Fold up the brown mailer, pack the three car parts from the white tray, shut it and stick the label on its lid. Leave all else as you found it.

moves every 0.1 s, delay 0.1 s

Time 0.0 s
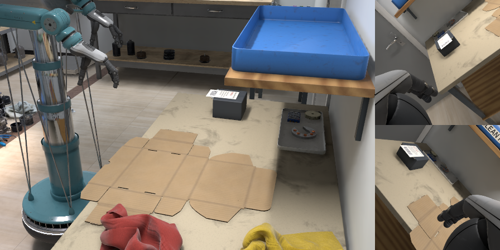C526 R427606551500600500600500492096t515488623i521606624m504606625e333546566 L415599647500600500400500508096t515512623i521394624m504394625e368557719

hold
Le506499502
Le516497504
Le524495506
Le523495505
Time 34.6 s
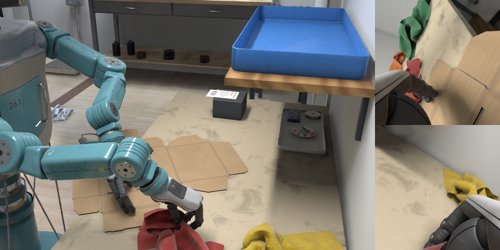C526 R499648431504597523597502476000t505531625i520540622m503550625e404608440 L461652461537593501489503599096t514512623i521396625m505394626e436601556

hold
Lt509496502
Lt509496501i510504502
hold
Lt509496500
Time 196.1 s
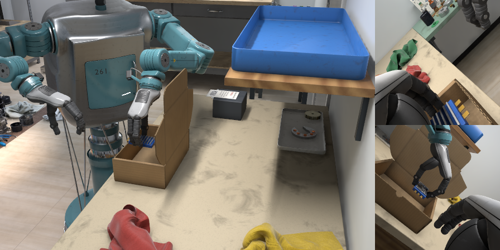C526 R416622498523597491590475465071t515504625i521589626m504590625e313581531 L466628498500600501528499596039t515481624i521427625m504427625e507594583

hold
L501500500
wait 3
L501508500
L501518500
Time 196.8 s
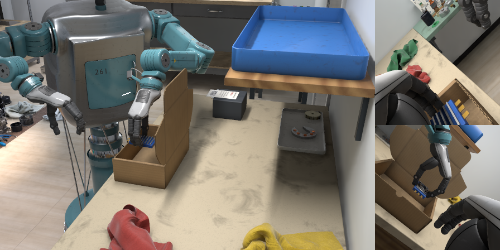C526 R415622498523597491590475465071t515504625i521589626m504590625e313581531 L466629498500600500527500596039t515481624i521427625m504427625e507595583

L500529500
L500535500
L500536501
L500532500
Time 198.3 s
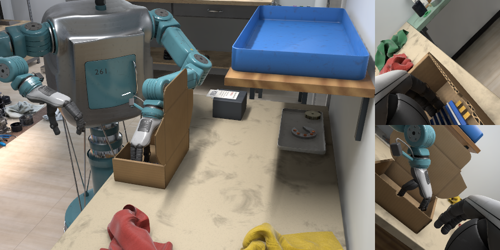C526 R416622498523597491590475465071t515504625i521589626m504590625e313581531 L466650498500600500527500596043t515483625i521426626m504426625e505606586

L502447508t500508500i500491500m500491500
L505454515t500508500i500490500m500490500
L512472530500499499500m500492500
L520488544500499498500
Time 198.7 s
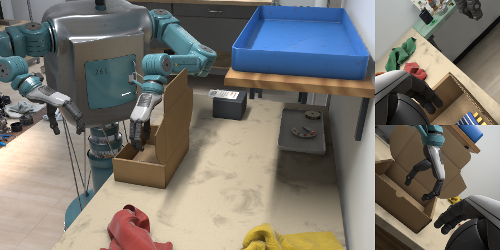C526 R415622498523597491590475465071t515504625i521589626m504590625e313581531 L467630502500600500527500596057t515489625i521418625m504418625e511597586

L524497552500498498500
L524499554500498498500
L523500554500498497500e534502541
L524500555500499497500e532499543
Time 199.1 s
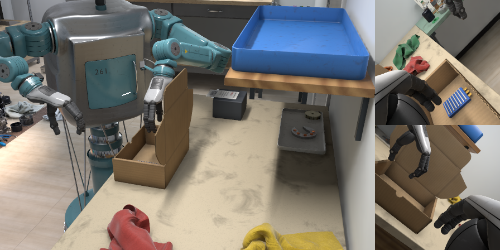C526 R416622498523597491590475465071t515504625i521589626m504590625e313581531 L476627522503600499525501597063t515492625i521415625m504415625e526599599

L524500555500499498500
L524500554501498498500
L525500551501498498500
L528501546500498497500
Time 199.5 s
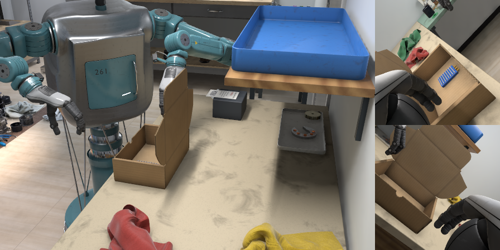C526 R416622498523597491590475465071t515504625i521589626m504590625e313581531 L486626545507600498522501597063t515492625i521415625m504415625e538599619

L535504535500496497500
L542506523499494497500
L550508509499493497500
L555510501498493496500
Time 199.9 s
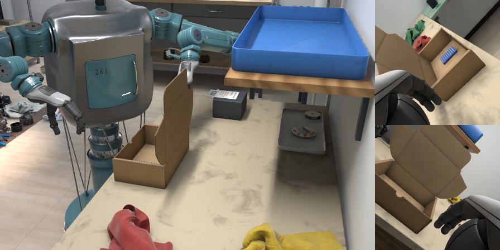C526 R416622498523597491590475465071t515504625i521589626m504590625e313581531 L500627560511599497517501599063t515492625i521415625m504414625e544597641

L557510496498492496500
L557510495498491496500e501493522
L557510496498491496500
L557510498497492496500
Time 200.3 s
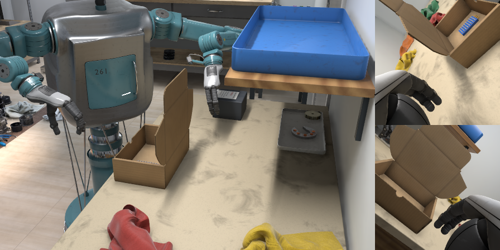C526 R415622498523597491590475465071t515504625i521589626m504590625e313581531 L524632560517598496505503600063t515492625i521415625m504414625e544594653

L556510503498492496500
L556508508498492496500
L555507513499493497500
L554507517499493497500
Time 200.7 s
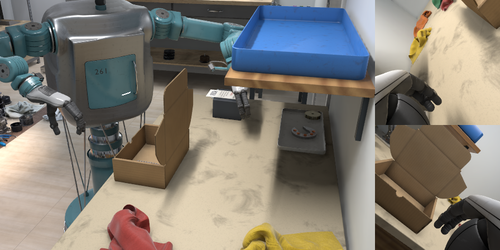C526 R416622498523597491590475465071t515504625i521589626m504590625e313581531 L548635561523597495494506600063t515492625i521415625m504414625e544593659

L553507521500493497500
L553506522500493498500
L554506523500493498500
L554506523500493497500
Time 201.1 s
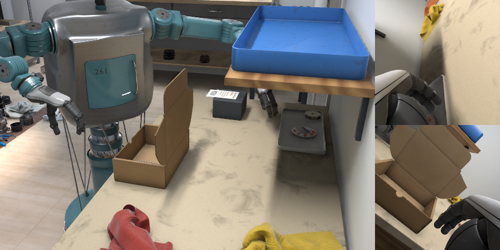C526 R415622498523597491590475465071t515504625i521589626m504590625e313581531 L571638570526596497484507598063t515492625i521415625m504414625e543590665

L554506522500493497500
L553506522500493498500
L553506522500493498500e501500495
L552506522500494497500
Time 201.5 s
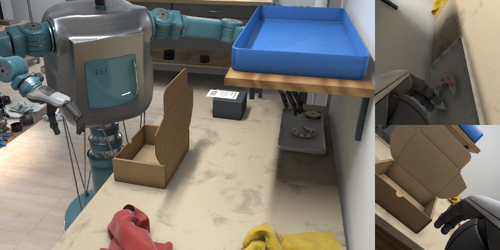C526 R415622498523597491590475465071t515504625i521589626m504590625e313581531 L594641579529596500474508596063t515492625i521415625m504414625e543590666

L544504518500495497500
L532504513500496498500
L517502508500497499500
hold
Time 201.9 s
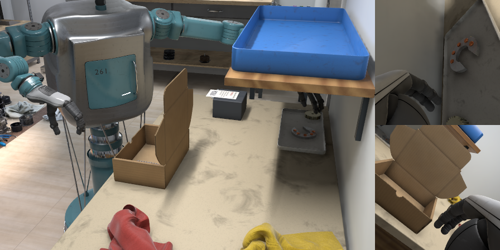C526 R416622498523597491590475465071t515504625i521589626m504590625e313581531 L613643588532595502467509594063t515492625i521415625m504414625e544592662

L501500500
hold
hold
L499507501501496504500
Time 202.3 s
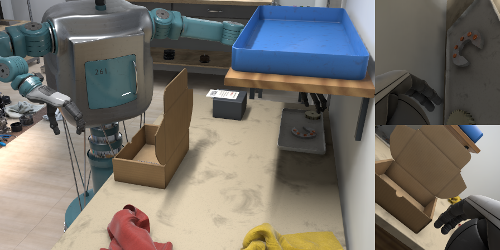C526 R415622498523597491590475465071t515504625i521589626m504590625e313581531 L614643588532595503466509594063t515492625i521415625m504414625e544592662

L499513502503494508500t500495500i500503500m500501500
L500514501503495507500t500498500i500501500
L500511500502498505500t500496500i500503500m500502500
L500509500502500503500t500501500i501500500m500501500
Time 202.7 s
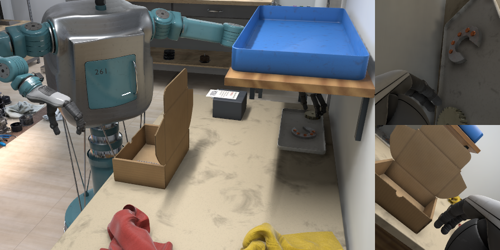C526 R416622498523597491590475465071t515504625i521589626m504590625e313581531 L614647589524597507460503592059t515490625i521416625m504415625e544593658

L500508500502500502500
Li500499500
L500502500
hold
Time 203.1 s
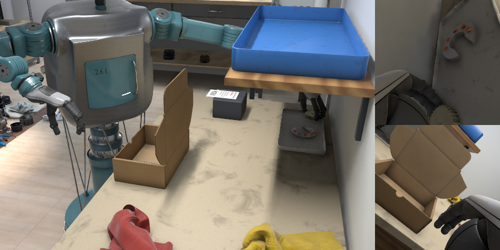C526 R415622498523597491590475465071t515504625i521589626m504590625e313581531 L614650589521597509460500592058t515490625i521417625m504416625e544594655

hold
Lt500496499i500505500m500505500
Lt500496500
Lt500495500i500505500m500505500
Lt500501500i500505500m500499500
Li500505500
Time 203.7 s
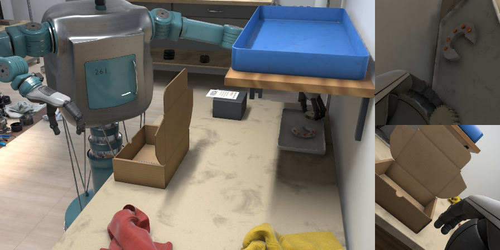C526 R415622498523597491590475465071t515504625i521589626m504590625e313581531 L614650589521597509460500592053t515488624i521421625m504419625e544595655

Li500505500
Li500505500
Lt500494500i500503500m500502500
Lt500487499i500506499m500504499
Lt501482498i500509498m501506499
L500496501499500498500i500510498
L500486501497500493500t501484498i500512498m500506499
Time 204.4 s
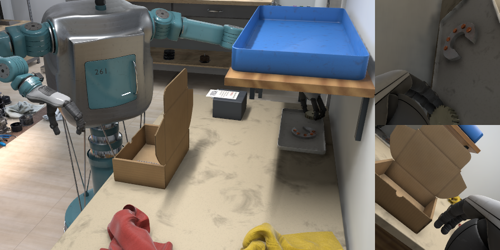C526 R415622498523597491590475465071t515504625i521589626m504590625e313581531 L614650589521597509460500592050t515486624i521423625m504420625e544595655

L491478498496501490500
L475478491496503492500
L461483484497505496500
L451490479499506500500
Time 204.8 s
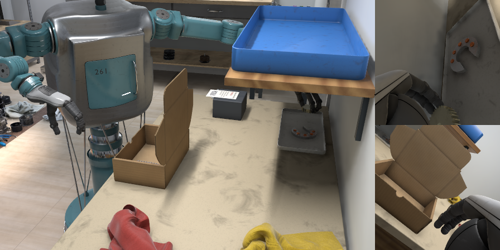C526 R415622498523597491590475465071t515504625i521589626m504590625e313581531 L607642586533595503463510592049t515486624i521424625m504420625e543591664

L446493477500507502500
L445494475501508503500
L445495476501508503500e501498497
L444495476500508503500
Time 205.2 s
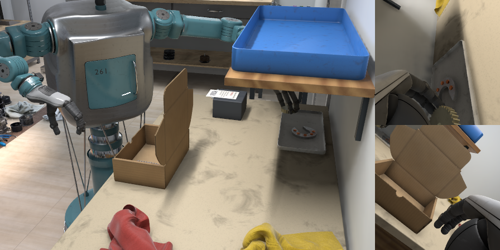C526 R415622498523597491590475465071t515504625i521589626m504590625e313581531 L585639576531595500473509596049t515486624i521424625m504420625e542590668

L445494476500508504500
L445495475500508504500
L445494477501508503500
L444493480501509503500
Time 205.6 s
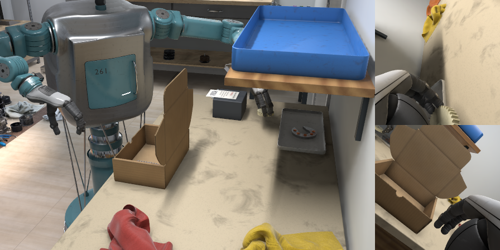C526 R416622498523597491590475465071t515504625i521589626m504590625e313581531 L561637565526596497483508598049t515486624i521424625m504420625e543591664

L443493484501509504500
L443493489501508504500
L443491495502508504500e502501485
L442490501502509504500
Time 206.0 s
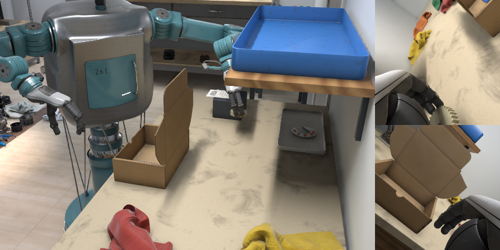C526 R416622498523597491590476465071t515504625i521589626m504590625e313581531 L537634559521598496495505600049t515486624i521424625m504420625e544594656

L441490504502509504500
L441490505503509505500
L442490503503508505500
L444490500503508504500
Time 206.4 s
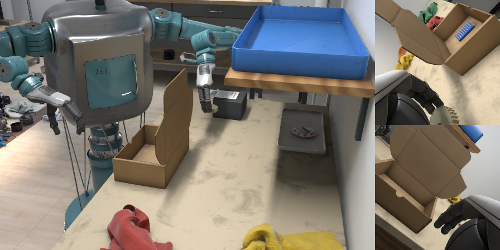C526 R416622498523597491590475465071t515504625i521589626m504590625e313581531 L512629561515599497508502600049t515486624i521424625m504420625e544595649

L450492490502508502500
L459495477501506501500
L468499463501504500500e485504446
L476500451500503498500e481501445
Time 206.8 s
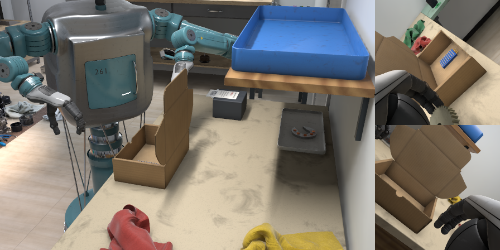C526 R415622498523597491590476465071t515504625i521589626m504590625e313581531 L492627554512599498518500598049t515486624i521424625m504420625e542598631

L480501445499503496500e477500447
L481502442498503496500e473499451
L482502441498502496500e470497454
L482502441498502496500e468495457
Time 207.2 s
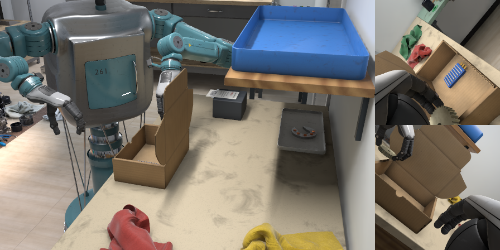C526 R416622498523597491590475465071t515504625i521589626m504590625e313581531 L484627531517599497522499598049t515486624i521424625m504420625e532598608

L484502447498502497500
L488502458498502497500
L493501472
hold
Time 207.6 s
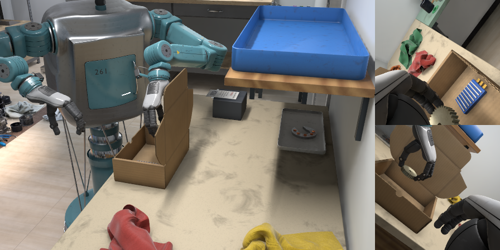C526 R415622498523597491590476465071t515504625i521589626m504590625e313581531 L477628510522598496524499597049t515486624i521424625m504420625e520596592

L500500497
hold
Lt502483498
L503505499500496500500
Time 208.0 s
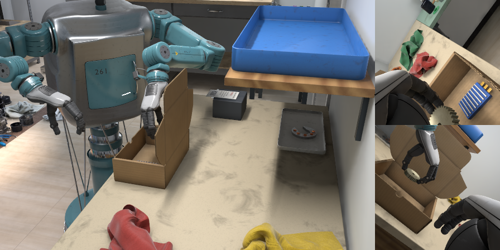C526 R416622498523597491590475465071t515504625i521589626m504590625e313581531 L477628509522598495524500597049t515486624i521424625m504420625e517595590

L507512497500488500500
L509521496500483500500
L509529495500482500500
L507535497500486500500
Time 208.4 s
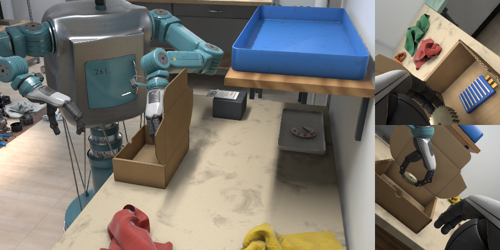C526 R415622498523597491590475465071t515504625i521589626m504590625e313581531 L480634508522598499507500600049t516486624i521424625m504420625e516598590

L504536498500493499500
L501531500e497512503
L500523501
L500513500499500500500
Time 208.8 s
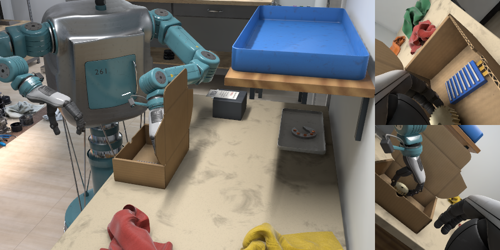C526 R415622498523597491590475465071t515504625i521589626m504590625e313581531 L482648507523597501497499600049t516486624i521424625m504420625e513604590

hold
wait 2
Lt500492499i500505500m500503500
L500499500t499500500i500500501m500501500
Lt500501500i500499500m500499500
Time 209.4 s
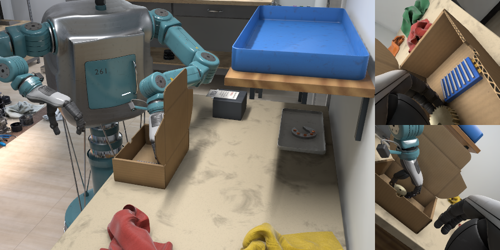C526 R415622498523597491590475465071t515504625i521589626m504590625e313581531 L481650507523597501497500600050t516486624i521423625m504420625e513606591

L500495500t500501500i500499500m500498500
L495475501t500501500i500498499m500497500
L490455503t500502500i500497500m500497500
L489448508t500504500i500494500m500497500
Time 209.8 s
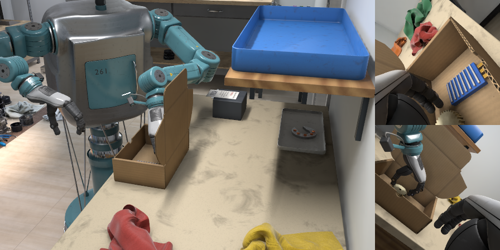C526 R416622498523597491590475465071t515504625i521589626m504590625e313581531 L480643507522597500497500600054t516488624i521421625m504418625e513604590

L493454515501500501500t500503500e507477498
L503471530501501503500t500501500
L513487545500502504500
L519496553500502505500
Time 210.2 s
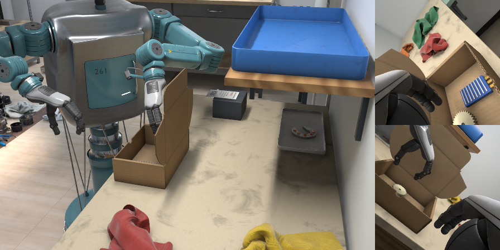C526 R415622498523597491590475465071t515504625i521589626m504590625e313580531 L479627517520598500498500600061t516491625i521416625m504415625e517596590

L520499555501502506500
L519500556501501506500
L520500557501501505500
L521500555501501505500e528499555
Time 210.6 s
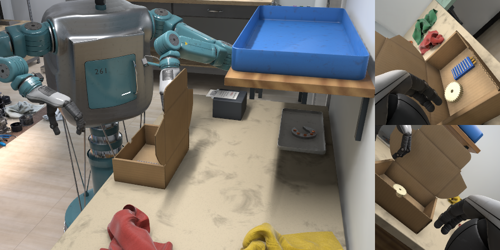C526 R415622498523597491590475465071t515504625i521589626m504590625e313580531 L486626540513599499501501600060t516491624i521416625m504415625e532600608

L523501551501500505500e525495558
L530503540501496505500
L538505528500492504500
L546507513499487502500
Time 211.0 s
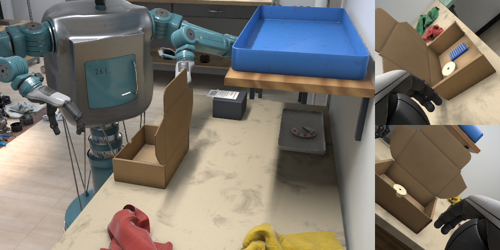C526 R415622498523597491590475465071t515504625i521589626m504590625e313581531 L497627559506600499498501600060t516491624i521416625m504415625e542599632

L553509502498483501500
L557510496498481501500
L558511495498480501500
L558511494497480501500
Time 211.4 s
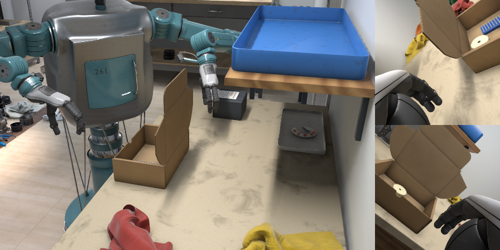C526 R415622498523597491590475465071t515504625i521589626m504590625e313581531 L520631560504600498473503596060t516491624i521416625m504415625e544598648

L557510494497480500500
L557509494498480499500
L557509494498480499500
L557509493499480498500e500501492
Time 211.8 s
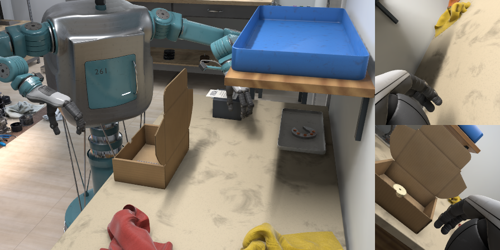C526 R415622498523597491590475465071t515504625i521589626m504590625e313581531 L544635558504600496446506584060t516491625i521416625m504415625e543598653

L557509493500480497500
L557508493500480496500
L557508493500481496500
L557507492501481496500
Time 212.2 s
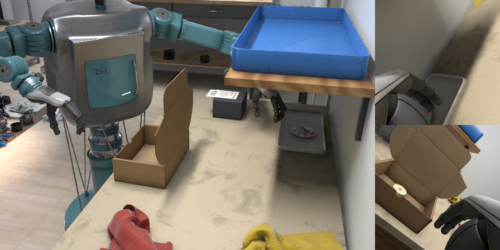C526 R415622498523597491590475465071t515504625i521589626m504590625e313580531 L569639556509600497425508565060t516491624i521416625m504415625e543599648

L556508492501481496500
L556508492501480496500
L555507492501481496500
L546506493500484496500
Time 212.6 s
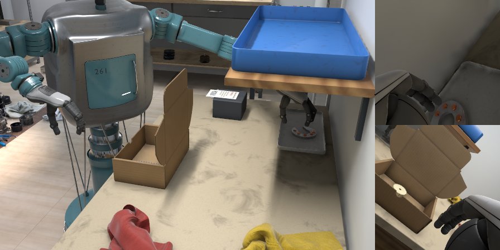C526 R415622498523597491590475465071t515504625i521589626m504590625e313580531 L593642554513599502410511541060t516491625i521416625m504415625e542601635

L534505495500488496500
L519502497
hold
L500499498500500499500
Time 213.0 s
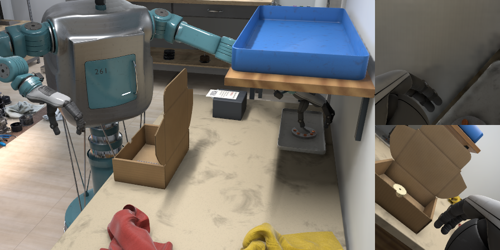C526 R416622498523597491590475465071t515504625i521589626m504590625e313580531 L606644553516599505405514528060t516491625i521416625m504415625e538599621

hold
hold
hold
hold
L500502500499500501500t499494500i500506500m500505500
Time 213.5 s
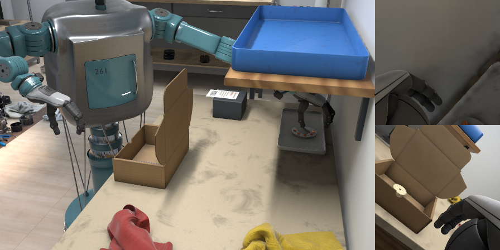C526 R416622498523597491590475465071t515504625i521589626m504590625e313580531 L606643552516599505405514528060t516491625i521416625m504415625e538599621

L501504501498500503500t499488500i500511500m500511500
L502505501498500503500i500511500m500512500
L502505501498500503500t500496500i500502500m500501500
L501506500499501503500i500501500m500501500
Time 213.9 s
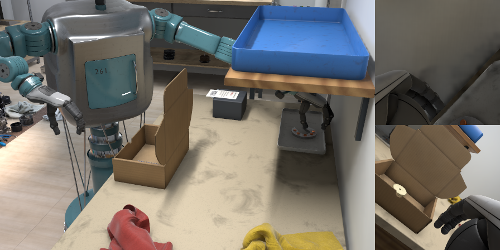C526 R416622498523597491590475465071t515504625i521589626m504590625e313580531 L606645552513599502405512528040t515481625i521426625m504426625e538600621

L501506501499501503500t500501500i500501500
L501506500498500503500t501494499i500506499m501504499
L501507501498500503500t500498500i500502500m500502500
L500510500499500503500t500497500i500502500m500501500
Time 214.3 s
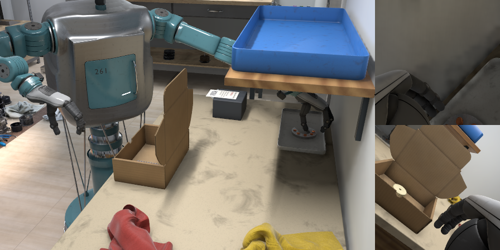C526 R415622498523597491590475465071t515504625i521589626m504590625e313580531 L606648552509600500404508528036t515479624i521429625m504427625e538600621

L500511500499500503500t500492499i500504500m500502500
L500507500t500499500i500499500m500501500
Lt500502500m500499501
hold
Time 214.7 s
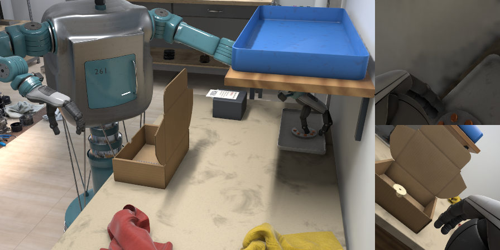C526 R415622498523597491590475465071t515504625i521589626m504590625e313580531 L606650552506600499404506528030t515475624i521430625m504429624e537601620

Lt500505500
Lt500500501i500502500m500500501
Lt500497500i500504500m500503501
Li500504500
Lt500495500i500504500m500505500
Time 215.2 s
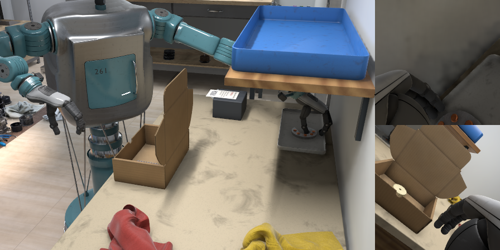C526 R415622498523597491590475465071t515504625i521589626m504590625e313580531 L606650552506600499404506528032t515476624i521430625m504431625e537601620

Li500504500m500505500
Lt500496500i500504500m500505500
Lt500495500i500504500m500505500
Lt500495500i500504500m500505500
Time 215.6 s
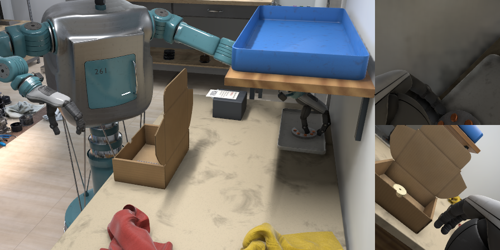C526 R415622498523597491590475465071t515504625i521589626m504590625e313580531 L606650552505600499404505529023t515473624i521435625m504436625e537601620

Lt500495500i500504500m500505500
Lt500500499i500505500m500500499
Lt500495499i500502500m500502499
Lt501488497i500505498m500504498
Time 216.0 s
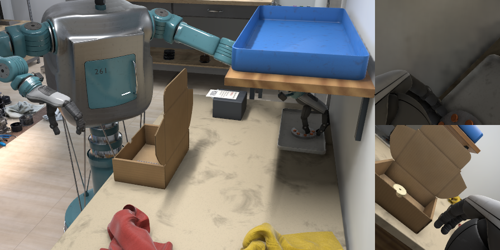C526 R415622498523597491590475465071t515504625i521589626m504590625e313580531 L606650552505600499404505529018t515472625i521438626m504439626e537601620

Lt501482495i499508497m500506498
Li499508497
L501502500t501483495i499509497m501506498
L500493500502499495500
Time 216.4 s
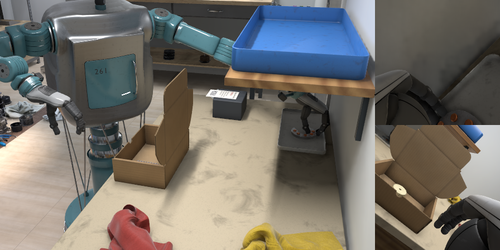C526 R415622498523597491590475465071t515504625i521589626m504590625e313580531 L606650552505600499404505529016t515470624i521439625m504440625e537601620

L497483499505500491500e504495508
L483476500505505491500
L468477503503510494500
L454485506501515499500
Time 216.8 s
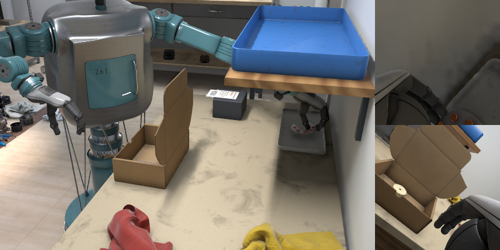C526 R416622498523597491590475465071t515504625i521589626m504590625e313581531 L604644552515599503406513531016t515470624i521439625m504440626e539600624

L445490507500518502500
L441492507500519504500
L440493507500520505500e505495532
L440493507499520506500e504493528
